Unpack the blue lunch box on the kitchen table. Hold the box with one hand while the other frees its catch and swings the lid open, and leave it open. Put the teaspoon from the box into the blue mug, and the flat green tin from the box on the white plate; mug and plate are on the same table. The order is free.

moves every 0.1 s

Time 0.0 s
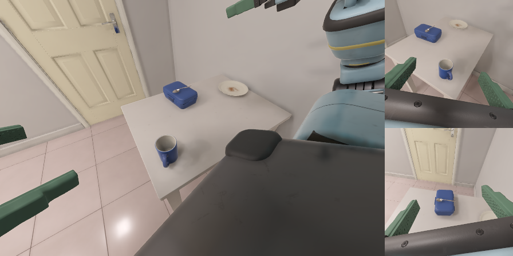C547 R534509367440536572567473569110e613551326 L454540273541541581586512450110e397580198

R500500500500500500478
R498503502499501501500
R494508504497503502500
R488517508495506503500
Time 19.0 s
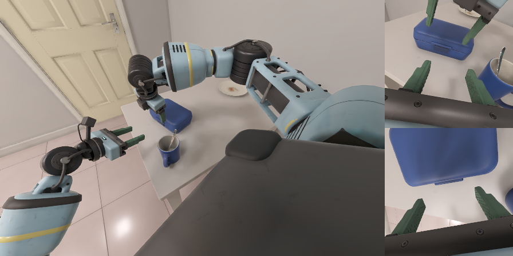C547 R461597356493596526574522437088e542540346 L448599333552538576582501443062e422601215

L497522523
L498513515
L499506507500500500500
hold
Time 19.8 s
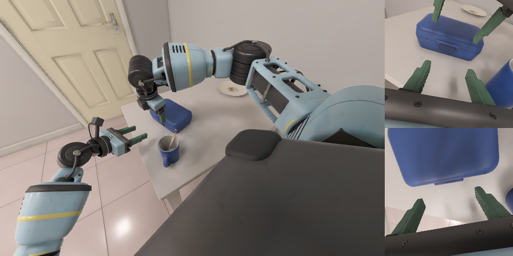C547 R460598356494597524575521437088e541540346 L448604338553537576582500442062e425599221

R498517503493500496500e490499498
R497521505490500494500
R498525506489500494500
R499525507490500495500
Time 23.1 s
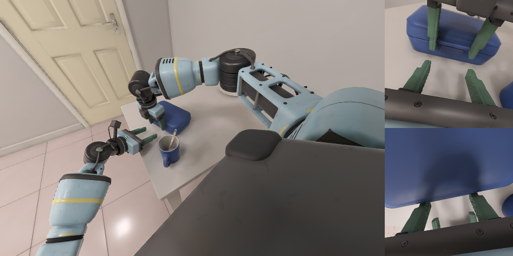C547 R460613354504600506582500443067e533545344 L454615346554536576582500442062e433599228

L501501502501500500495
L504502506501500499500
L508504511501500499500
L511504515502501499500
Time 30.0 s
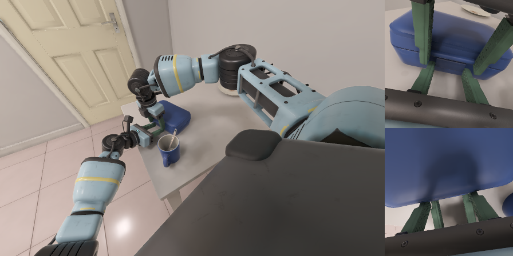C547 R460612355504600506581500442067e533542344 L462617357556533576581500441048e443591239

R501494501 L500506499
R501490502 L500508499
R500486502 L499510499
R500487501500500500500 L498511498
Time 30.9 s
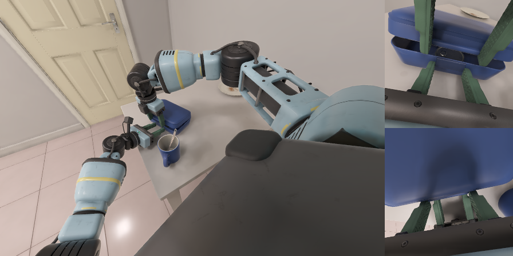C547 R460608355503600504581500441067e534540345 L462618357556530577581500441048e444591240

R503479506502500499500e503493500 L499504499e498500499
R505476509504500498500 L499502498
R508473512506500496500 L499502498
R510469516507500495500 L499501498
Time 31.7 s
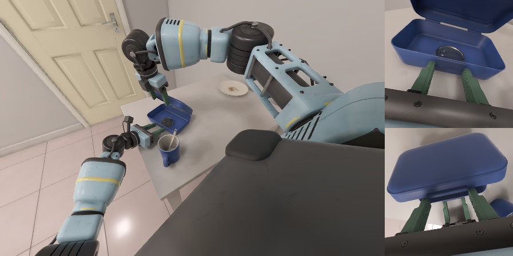C547 R468585367512598516581499442067e538530344 L462618357555532577581499442048e443591239

R521483530508500495500
R522487530507500495460
R517491523505501496460
R508497511503500498460
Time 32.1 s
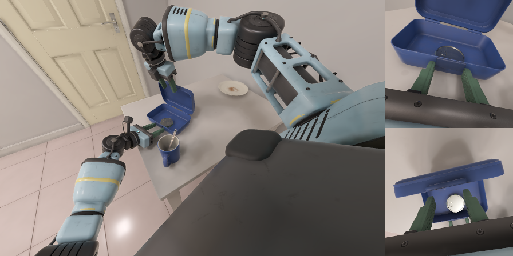C547 R476579378518595524581500442049e541526344 L462618357556532577581500441048e443591239

R501500502501500499460
R499500500500500500473
hold
hold
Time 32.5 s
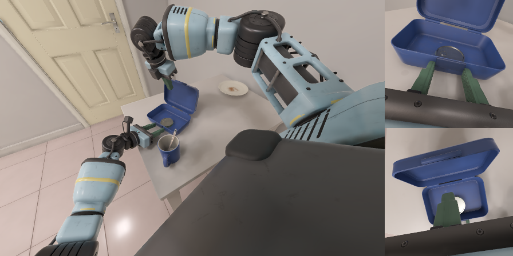C547 R477578379518595525581500442000e541526344 L462618357556532577581500441048e443591239

R503505496500500501530 L500500500500500500517
R507511491500500502500
R513521485501500503500
R517528479502500505500 L500499500
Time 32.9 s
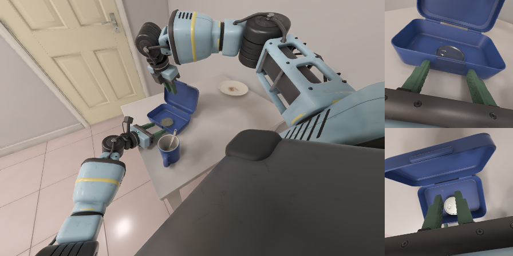C547 R480583375516595526581503442029e547527345 L462618357556532577581500441065e443591239

R520533475501500506500 L496497495
R521535473501500506500e534517504 L492494490
R520535474501500505500 L484488482
R518535476501500505500 L478482475
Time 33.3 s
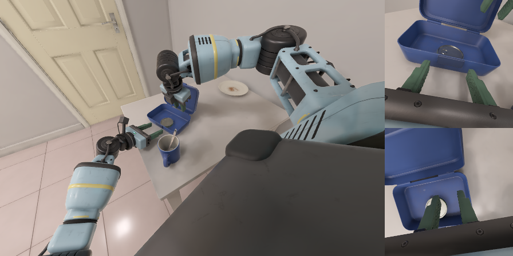C547 R488598365508595529581511442030e560533347 L458615353555532577581500441065e438595234

R514534481501500504500 L475479471
R509532487501500503500 L476479474
R504529494500500502500 L482484481
R500525499e497512501 L489489488
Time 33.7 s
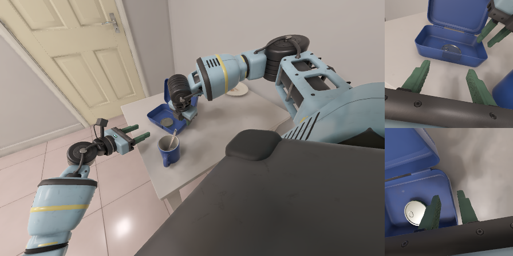C547 R492612359503595530580516442030e565538347 L448607342555532577581500442065e427598223

R498517501e496510501 L495495494
R498511501
hold
R500501501
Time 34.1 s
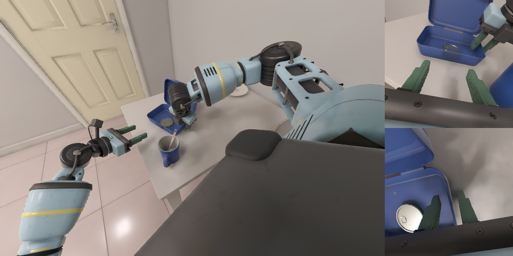C547 R492618359503595530580516442030e564541347 L447606340555532577581500441065e426599222

L500499500
hold
R500500500500500500496
hold
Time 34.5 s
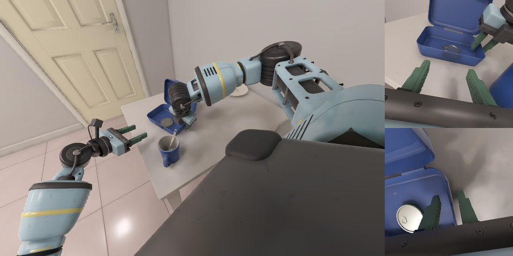C547 R492618359503595530580516442030e564541347 L447605340555532577581500441065e426599222

R500500500500500500496
hold
R500500500500500500496
hold
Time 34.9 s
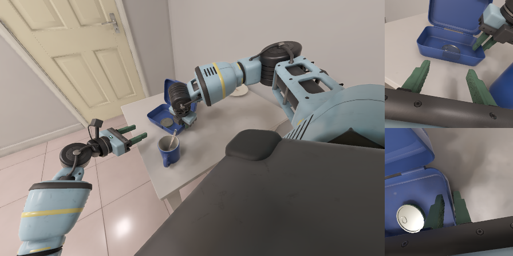C547 R492618359503595530580516442018e564541347 L447605340555532577581500441065e426599222

R500500500500500500496
hold
R500500500500500500496
hold
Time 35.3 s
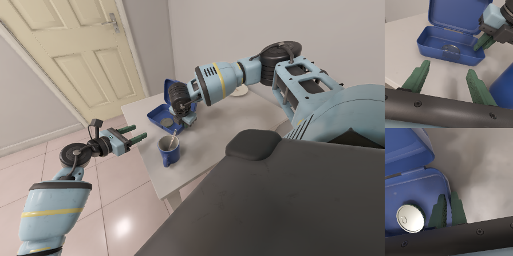C547 R492618359503595530580516442010e564541347 L447605340555532577581500441065e426599222

R500500500500500500497
hold
R500500500500500500497
hold
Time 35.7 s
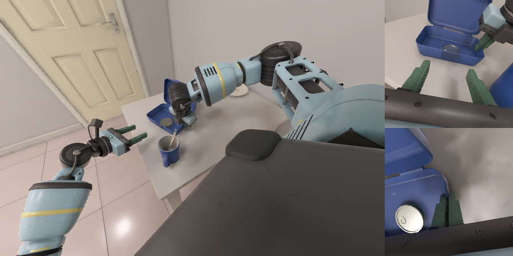C547 R492618359503595530580516442002e564541347 L447606340555532577581500441065e426599222

hold
R501500504500500500506
R503500509
R506500516
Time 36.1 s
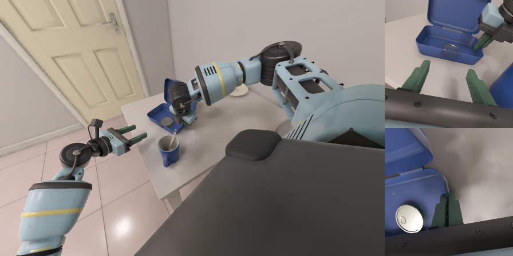C547 R492618360503596529580515442002e564541347 L447605340555532577581500441065e426599222

R508500523
R510500531501501501500
R511500535
R512500538
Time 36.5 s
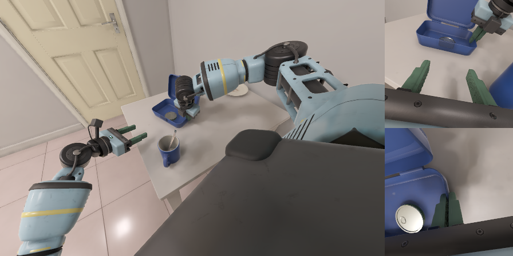C547 R496618373503596529580515442002e568541347 L447605340555532577581500441065e426599222

R512500538500501500500e506504499
R512500538e503505500
R512501538e500499500
R512501537501501501500e496497501
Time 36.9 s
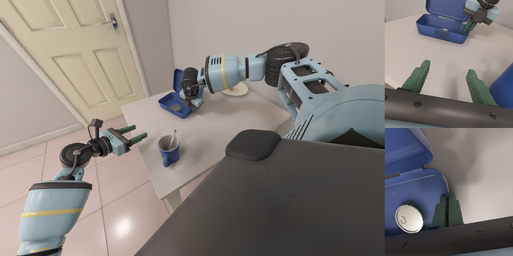C547 R502617390504596529579515441002e568541347 L447605340555532577581500441065e426599222

R511501536
R510501533
R509500527
R506500518500501500500
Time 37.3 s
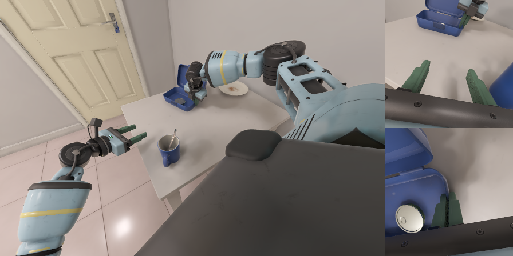C547 R506617404504596529579515440002e566541347 L447605340555532577581500441065e426599222

R503500512
R501501506
hold
hold
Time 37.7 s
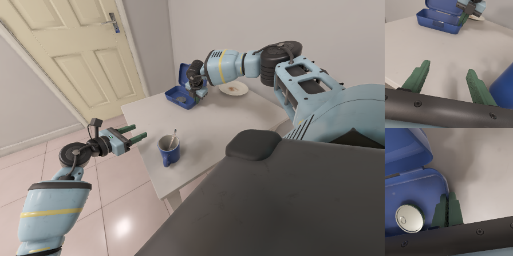C547 R507617407504596529578515440002e565541347 L447605340555532577581500441065e426599222

R500501500501500500540
R500501500501500500540
R500500500500500501540
R500499500500500501540
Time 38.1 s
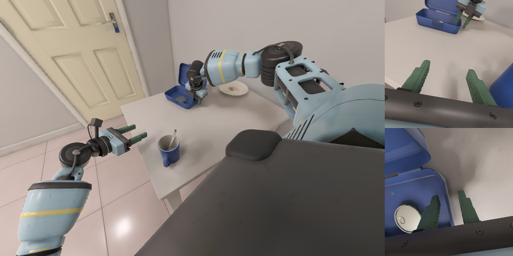C547 R507617407504595530578516440040e565542347 L447605340555532577581500441065e426599222

R500499500500500500540
R500500500500500500528
hold
hold
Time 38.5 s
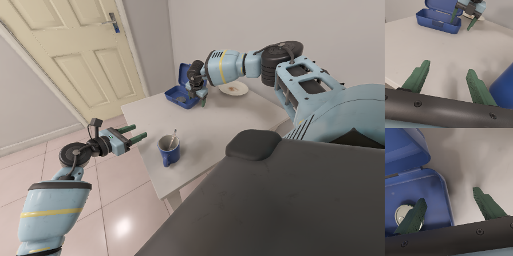C547 R507617407503595530578516440082e565541347 L447605340555532577581500441065e426599222

R500499500
R500492500
R499485500501499499500
R493478501502498496500
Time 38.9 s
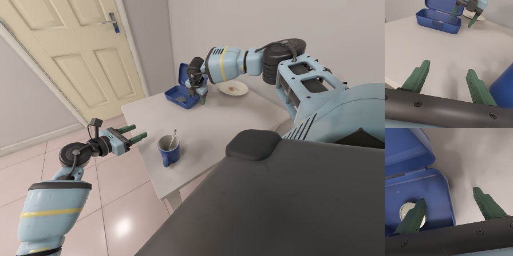C547 R507613407504595531579516441082e566540347 L447605340555532577581500441065e426599222

R484475503504496493500
R472480507506494490500
R463489510508492488500e451499499
R460498512508492487500e444505496
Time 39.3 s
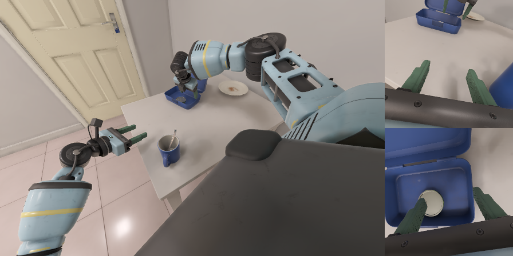C547 R494606410515590540586508450082e552537347 L447605340555532577581500441065e426599222

R463504512508492488500e444510494
R472510510506494490500e456517492
R481515509505496494500e473527494
R491518507503497497500e488531497
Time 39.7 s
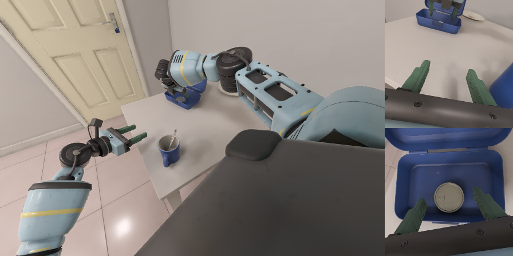C547 R483611414523584549590501457082e533544344 L447605340555532577581500441065e426599222

R498518505e496531499
R500516503e501531498
R502515502e502524498
R504513502e502511499
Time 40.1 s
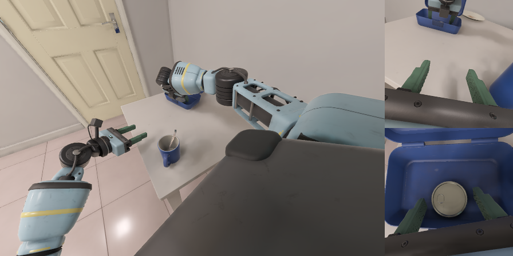C547 R483617415523584549591500458082e532557343 L447605340555532577581500441065e426599222

R502507502
R501503500
hold
R500500500
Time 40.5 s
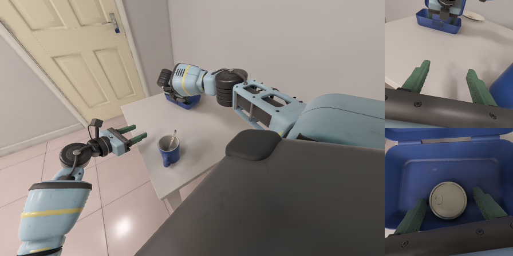C547 R484619415523584549591500458082e532558343 L447605340555532577581500441065e426599222

R500500500500500500496
hold
R500500500500500500496
hold
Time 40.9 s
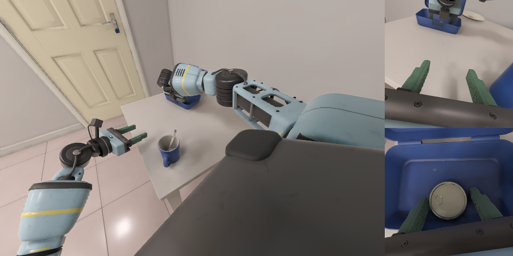C547 R484619416523584549591500458074e532558343 L447605340555532577581500441065e426599222

R500500500500500500496
hold
R500500500500500500496
hold
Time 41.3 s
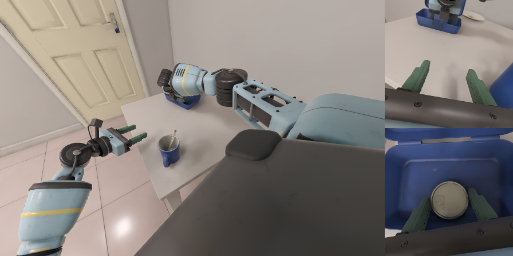C547 R484619416523584549591500458066e532558343 L447605340555532577581500441065e426599222

R500500500500500500496
hold
R500500500500500500496
hold
R500500500500500500496
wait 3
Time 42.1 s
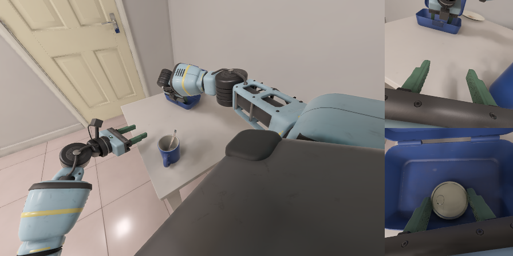C547 R484619416523584549591500458062e532558343 L447605340555532577581500441065e426599222

R499493500
R498485500
R498474499
R498466497e504476504
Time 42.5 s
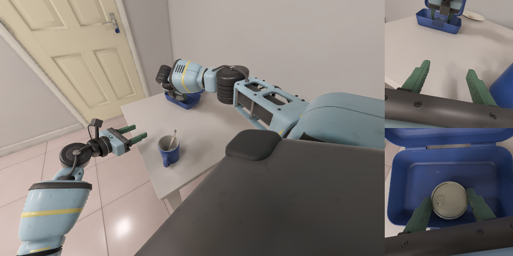C547 R483613415523584549591500458062e533554344 L447605340555532577581500441065e426599222

R501458497
R504456497
R511456499501499500500
R518458502503498500500
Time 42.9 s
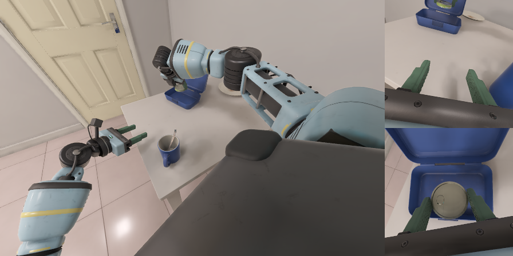C547 R485594414522583550591501459062e539543346 L447605340556532577581500441065e426599222

R526461505504497500500e534485505
R533464507504497500500
R538467510504497501500
R541470511505496501500
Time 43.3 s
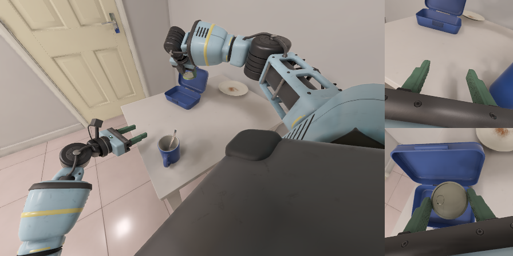C547 R499579417519580556593504463062e555536347 L447605340556532577581500441065e426599222

R543473511505495500500
R545477512504495500500e544499495
R546484514503495500500e542504493
R547492516503495500500
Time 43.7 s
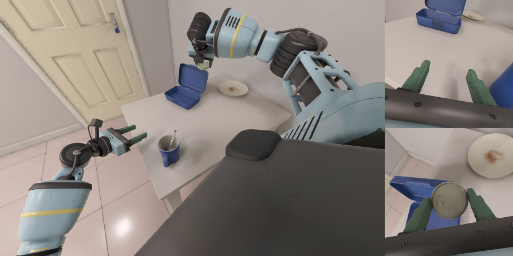C547 R518569423514577563595507471062e574535345 L447605340556532577581500441065e426599222

R548501517502495500500
R547509518500495500500
R543518518498495499500
R541525518498495499500
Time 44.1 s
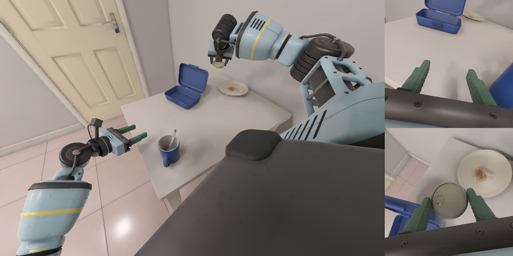C547 R536571429510576564597507477062e588538341 L447605340555532577581500441065e426599222

R538530518497495499500
R537534518496495499500
R535536517496495499500
R533536516496496499500
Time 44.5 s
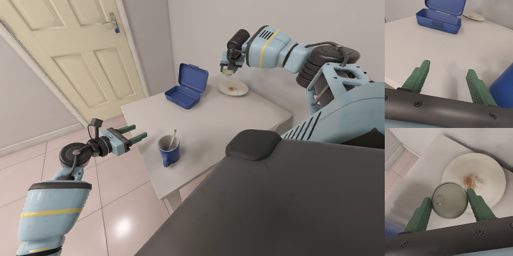C547 R554586438506579560599504485062e592541340 L447605340555532577581500441065e426599222

R533537516496496498500
R530536516496496498500
R527535514496496499500e485505507
R520533511497497499500e482504506
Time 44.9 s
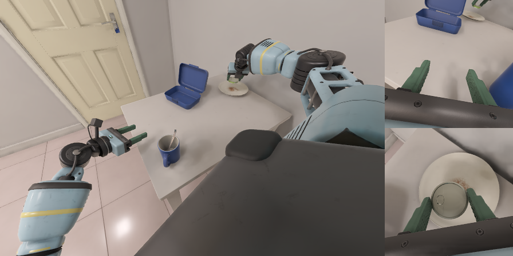C547 R567602445504583555600501491062e588544342 L447605340555532577581500441065e426599222

R514528508e483505506
R508526505e485508505
R503522503500499500500e487509505
R501519502e488509505
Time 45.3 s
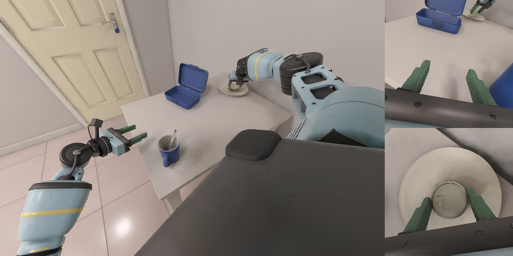C547 R571613448504584555600500492062e581548344 L447605340555532577581500441065e426598222

R500514501500500500500e491507504
R500510500e494505503 L500501500
R500504501
R500501500
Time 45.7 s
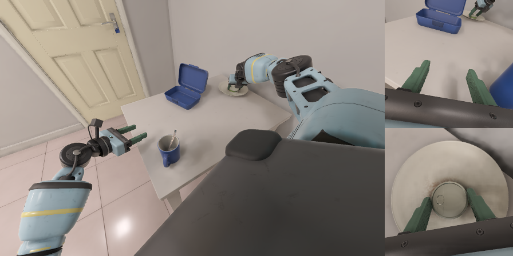C547 R571619448504584555600500493062e578550345 L447605340555532577581500441065e426599222

hold
hold
R500501500500500500516
hold
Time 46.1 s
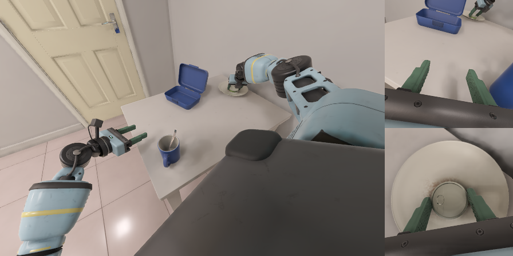C547 R571619448504584555600500493069e578550345 L447606340555532577581500441065e426599222

R500495499
R500485497e507484500
R500472493e518476495
R498462487
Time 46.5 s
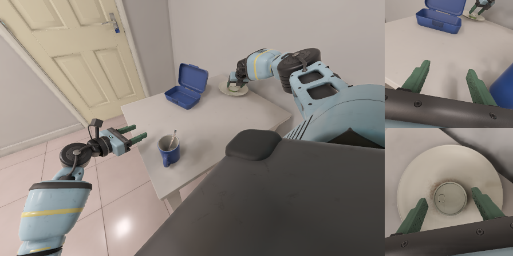C547 R571612447504584555600500493078e582544344 L447605340556532577581500441065e426599222

R498459481499500500500
R498462478
R498472481
R499483487
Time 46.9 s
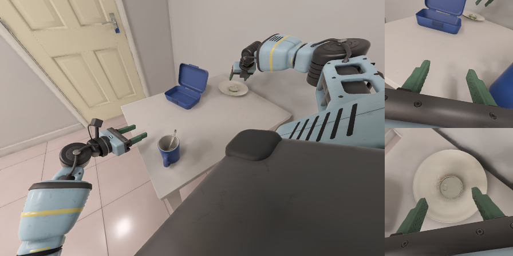C547 R570596439504584554600500493078e596537338 L447605340556532577581500441065e426599222

R499492494500500500500
hold
hold
R500500500
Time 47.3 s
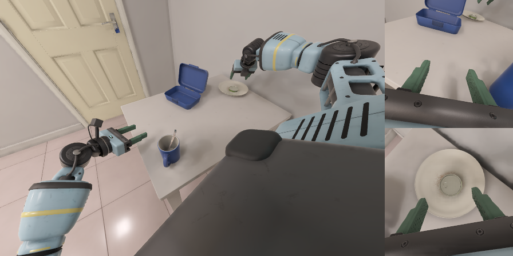C547 R570594437504584555600500493078e598538336 L447605340556532577581500441065e426599222

hold
hold
hold
hold
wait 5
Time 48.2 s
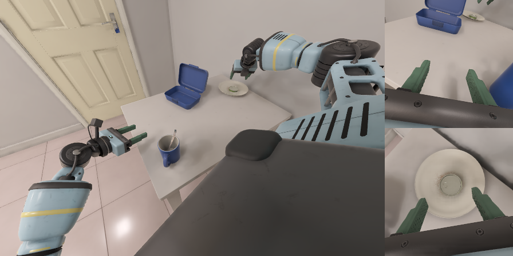C547 R570594437504584554600500493078e598538336 L447605340555532577581500441065e426599222

hold
hold
hold
hold
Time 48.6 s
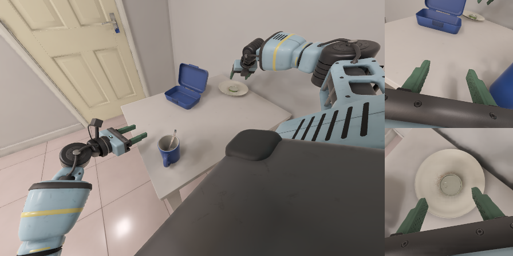C547 R570594437504584554600500493078e598538336 L447605340555532577581500441065e426599222

done
